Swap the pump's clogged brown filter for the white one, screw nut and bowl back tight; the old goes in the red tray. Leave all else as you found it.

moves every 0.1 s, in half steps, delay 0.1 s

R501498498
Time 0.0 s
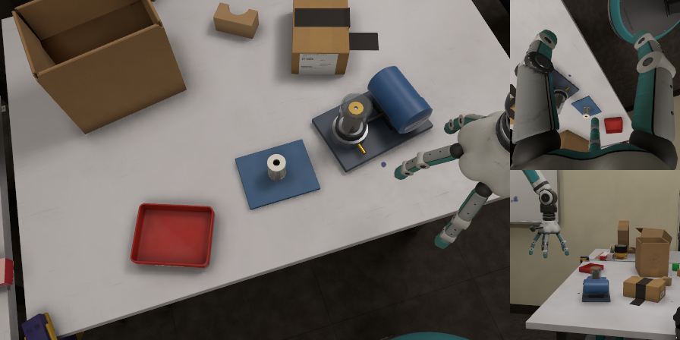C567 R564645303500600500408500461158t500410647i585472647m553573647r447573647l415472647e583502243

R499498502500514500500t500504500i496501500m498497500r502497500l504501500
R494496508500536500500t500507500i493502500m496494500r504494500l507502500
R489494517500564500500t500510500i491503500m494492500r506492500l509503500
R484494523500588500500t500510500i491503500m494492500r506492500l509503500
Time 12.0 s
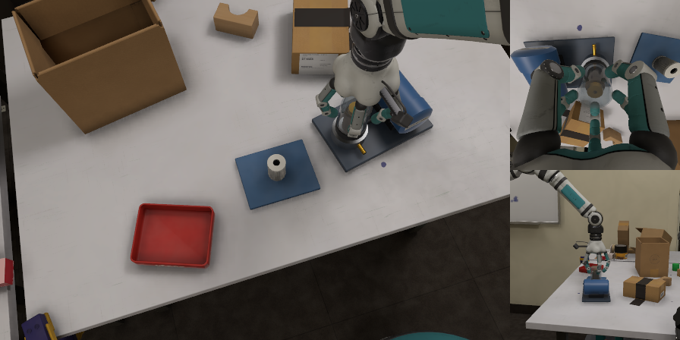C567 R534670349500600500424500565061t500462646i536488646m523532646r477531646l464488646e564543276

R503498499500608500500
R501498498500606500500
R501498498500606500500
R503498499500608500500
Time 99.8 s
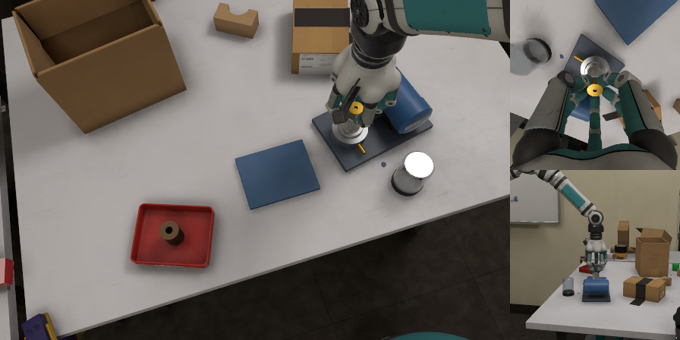C567 R534669349500600500489500599023t500480647i519494647m511516647r489515647l482494647e564542276

Rt500504498i498501499m498497498r502497498l504501498
R501498498500502500500t500510496i491503495m494492495r506492495l510504494
R501498498502508501500t500514493i485505491m490487491r509487490l516506490
R501498498502542501500
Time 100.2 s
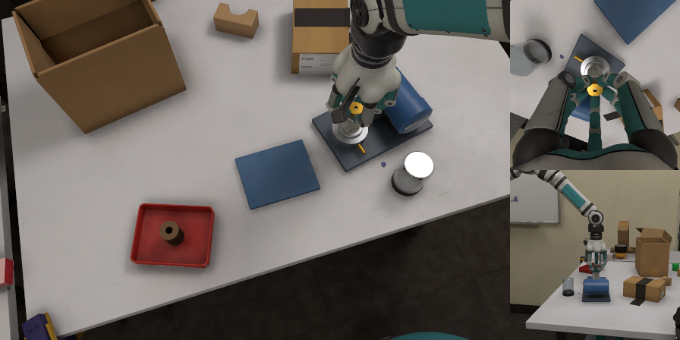C567 R534669349500600500492500600020t500482647i517494646m511515646r490514647l483494646e564542276

R503498499500576500500t500512494l515505492
R501496498500592500500m490486491r509487491l515505492
R501496498500596500500t500513493i484505490m489485490r510485490l517505491
R501498498500598500500
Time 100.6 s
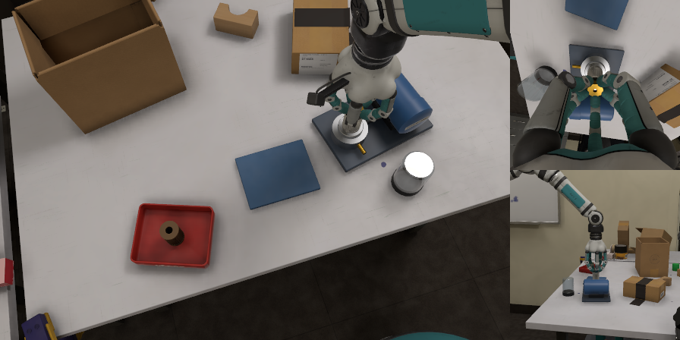C567 R534669349500600500551500586019t500482647i517495646m511515646r490514646l484494646e564542276

R503498499502594501500r509485490
R503496499502580501500m490485490
R503496499500564500500
R502496501500556500500
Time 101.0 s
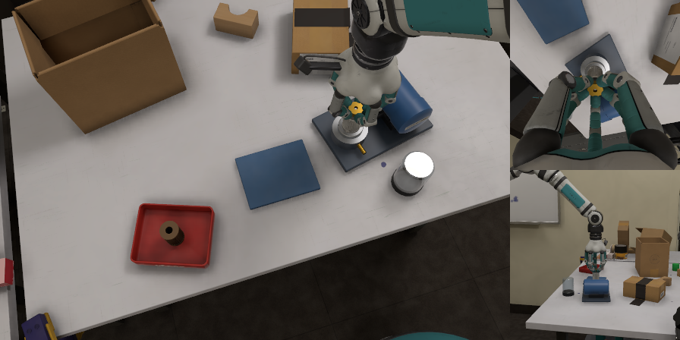C567 R534669349500600500591500542019t500482647i517494646m511514646r491515646l484495646e565542276

R502496501500554500500
R502496501502554501500
R502496501502554501500i485509491m487487490r505482490l517501491
R503496499500554500500i487511491m486489490r504481490l518499490
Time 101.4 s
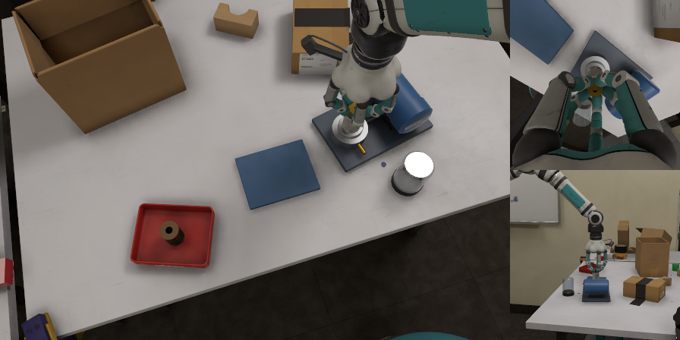C567 R534669349500600500600500504019t500482647i515491645m513512646r494516646l483498646e565542276

R503496499500552500500i487513491r503480490l519497490
R501496498500534500500m485491491l519496490
Ri488514491r502479490l519495490
hold
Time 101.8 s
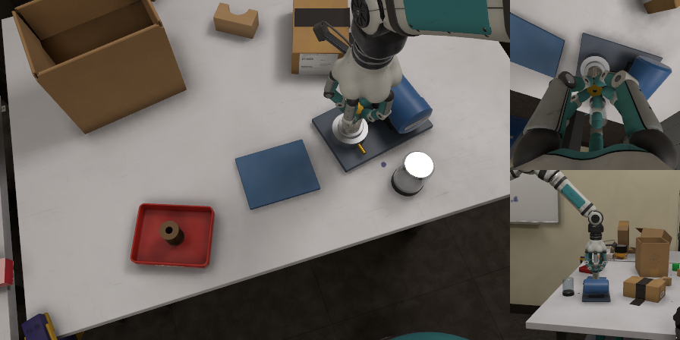C567 R534669349500600500598500480019t500482647i515491645m513512646r494516646l483498646e565542276

R503498499500500500500i488516491m484492491r500478489l520493490
hold
Ri489517491m483493491r499477489l520492490
hold
Ri489518490m483493491l521491489
R501498498t500510495i490510493m490492494r503484492l516498492
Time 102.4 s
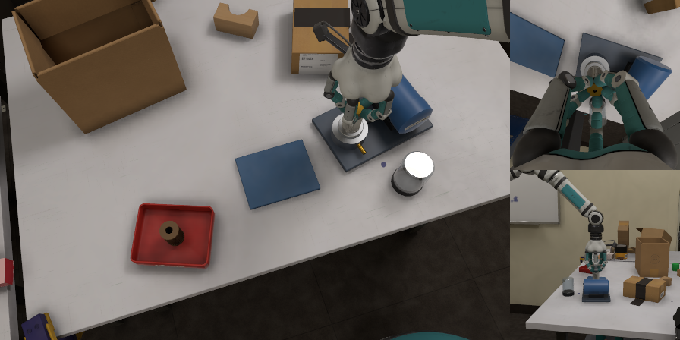C567 R534669349500600499598500481019t500482647i515491645m512512646r494516646l483496646e565542276

Rt500504498i497504498m496498498r500494498l506499498
R501498498502502501500t500499500i501500500m501500500r499500500l500501500
R501498498502500501500r499500500l499500500
Rt500499500m500501500r499500500
Rt500499500i501500500r498500500l499499500
R503494499t500497500i503500500m501503500r497501500l498498500
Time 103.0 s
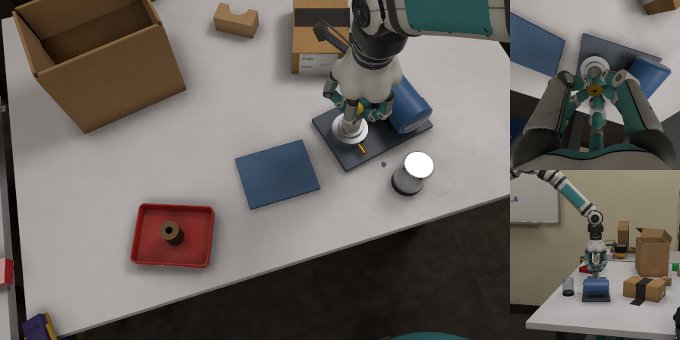C567 R534669349500600500598500481023t500480647i516490646m514513646r493519647l481497647e565542276

R504468498500502500500t500494499i508500500m503507499r493504499l493496499
R505442496500496500500t500491500i511500501m505510500r490507500l491495500
R517444482500460500500t500489500i513499501m506511501r490508500l490495500
R534466467500422500500t500489500i513498501m506511501r491508501l489495501
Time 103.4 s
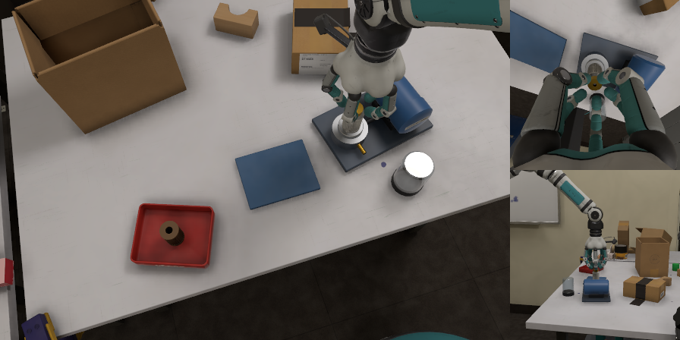C567 R534661349500600500599500485038t500473647i525490646m517521646r485523646l474493646e566535273

R544484460500404500500t500489500i512497500m506510500r493508500l489495500
R546494456500402500500t500489500i512497500m506510500r493509500l489496500
R547500455498400499500t500492500m505507500r495507500l491497500
R547504455498400499500t500495500r496505500
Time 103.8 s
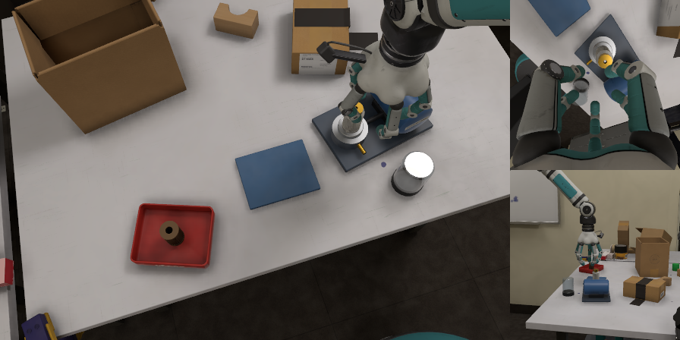C567 R543659340500600500585500552066t500459647i540487647m524533646r476533646l461488647e571527268

R546506456500400500500
R545508458500400500500r499501500
R541510460500400500500
R536514464500400500500
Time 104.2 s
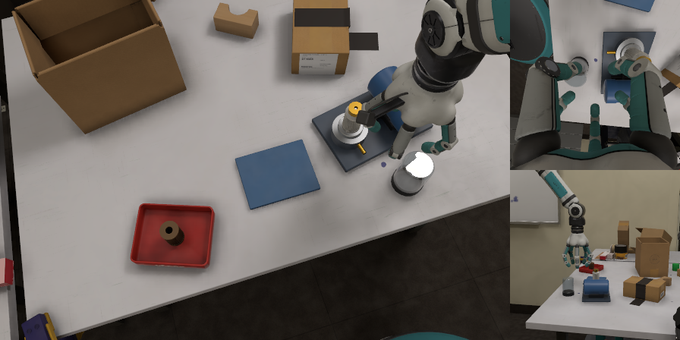C567 R552661331500600500528500596073t500455647i543486647m526536647r474536647l457487647e575522266

R530514470500400500500
R527516475500402500500
R521518480500420500500
R513520487501442498500
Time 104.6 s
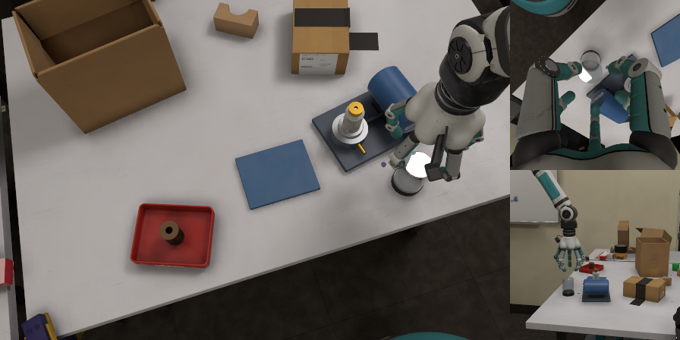C567 R558664325499600500458500591073t500455647i543486647m526536647r474536647l457487647e577521265

R507518493499470497500
R502516497498490499500
R501510498
hold
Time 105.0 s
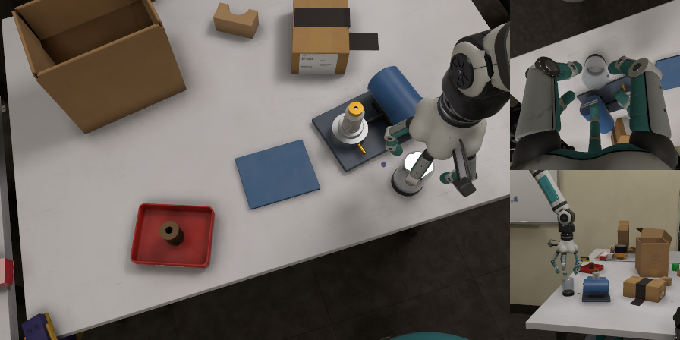C567 R559668324500600500441500581073t500455647i543486647m526536647r474536647l457487647e576523267

hold
hold
R500520500t500504500i497501500m498497500r502497500l504501500
R499542502t500505500i495501500m497496500r503496500l505501500
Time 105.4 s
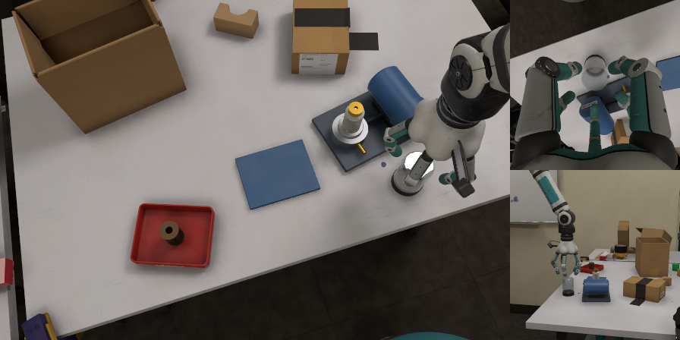C567 R559670324500600500441500581072t500456647i542486647m526535647r474536647l458487647e576524268

R500552500t500505500m497496500r503496500l505501500
R502544501t500505500i495502500m497496500r503496500l505501500
R503532499t500505500i495502500m497496500r503496500l505502500
R503520499t500505500i495502500m497496500r503496500l505502500
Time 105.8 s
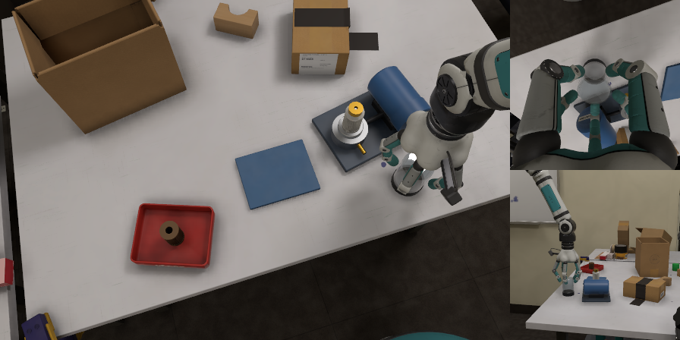C567 R559680325500600499441501581059t500463647i536488647m522530647r478531646l464488647e575531272

R501510498t500505500i495502500m497496500r503496500l505502500
Rt500505500i495502500m497496500r503496500l505502500
Rt500500499i498501500m499500500r500501500l501500500
Rt500508497i490503496m494492496r506492496l511503496
Rt500515494i480506491m488483491r512483491l521506491
